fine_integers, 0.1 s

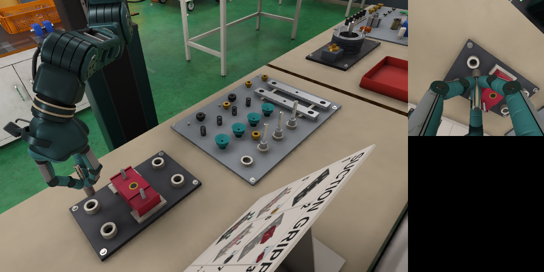R 390 -308 955, 0 1 -100, -9 100 1, 4, tips 0 -10 152, 10 6 152, -8 5 152. Base. Camera 817 -337 1350, -59 48 -66, 67 74 -6
39012,-30811,95535,1486,-31368,-151,423,0,-987,15176,1002,579,15191,-850,491,15218,0,0,0

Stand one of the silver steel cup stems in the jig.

38621,-31970,94125,1481,-31370,-26,0,0,175,14525,-584,-314,14204,727,-496,14146,0,0,0
